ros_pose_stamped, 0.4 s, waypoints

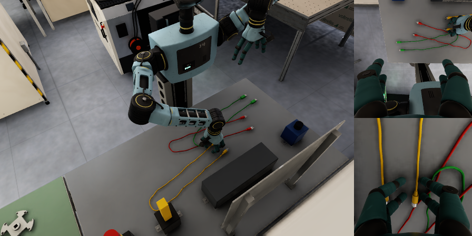R 439 -122 15, 0 0 -100, -98 -22 0, 26, tips 19 -22 131, 19 21 131, -19 21 131, -19 -21 131. L 318 143 366, 0 0 -100, 0 -100 0, 112, tips 19 66 131, 19 -66 131, -19 -66 131, -19 66 131. Base. Camera 846 -512 966, -54 28 -79, 53 84 -6
right_pose: {position: {x: 0.4387, y: -0.1220, z: 0.0147}, orientation: {x: 0.781, y: -0.624, z: -0.001, w: 0.001}}
right_gripper: {position: 0.0264}
right_thumb: {thumb_x: 0.0186, thumb_y: -0.0216, thumb_z: 0.1309}
right_index: {index_x: 0.0186, index_y: 0.0210, index_z: 0.1308}
right_middle: {middle_x: -0.0186, middle_y: 0.0210, middle_z: 0.1308}
right_ring: {ring_x: -0.0186, ring_y: -0.0210, ring_z: 0.1308}
left_pose: {position: {x: 0.3181, y: 0.1430, z: 0.3659}, orientation: {x: 1.000, y: 0.000, z: -0.001, w: 0.000}}
left_gripper: {position: 0.1117}
left_thumb: {thumb_x: 0.0186, thumb_y: 0.0661, thumb_z: 0.1310}
left_index: {index_x: 0.0186, index_y: -0.0661, index_z: 0.1311}
left_middle: {middle_x: -0.0186, middle_y: -0.0661, middle_z: 0.1311}
left_ring: {ring_x: -0.0186, ring_y: 0.0661, ring_z: 0.1310}
base: {forward: 0.0000, left: 0.0000, turn_left: 0.000}

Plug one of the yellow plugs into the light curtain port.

right_pose: {position: {x: 0.4389, y: -0.1213, z: 0.0121}, orientation: {x: 0.781, y: -0.625, z: -0.001, w: 0.002}}
right_gripper: {position: 0.0169}
right_thumb: {thumb_x: 0.0186, thumb_y: -0.0166, thumb_z: 0.1309}
right_index: {index_x: 0.0186, index_y: 0.0170, index_z: 0.1309}
right_middle: {middle_x: -0.0186, middle_y: 0.0170, middle_z: 0.1308}
right_ring: {ring_x: -0.0186, ring_y: -0.0170, ring_z: 0.1308}
left_pose: {position: {x: 0.3184, y: 0.1428, z: 0.3659}, orientation: {x: 1.000, y: 0.000, z: -0.001, w: 0.000}}
base: {forward: -0.0002, left: 0.0001, turn_left: 0.000}
